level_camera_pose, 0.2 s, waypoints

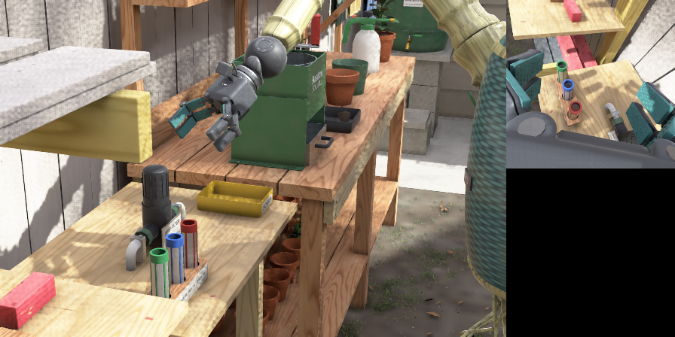R -113 424 1372, -61 57 -55, -66 3 75, 112. Camera 731, 0 34 94, 100 -1 0
R472606593439557445434503575112

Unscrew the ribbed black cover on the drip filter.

R461615608466582454436516576112
